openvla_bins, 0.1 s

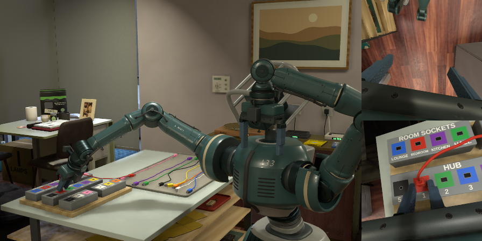R -475 267 1766, -50 74 45, 52 -16 84, 24. L 220 72 1196, 1 99 17, 66 12 -74, 110. Base. Camera 633, -1 -99 -17

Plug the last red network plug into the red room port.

128 128 128 128 128 128 56 128 128 128 128 128 128 255 128 128 128
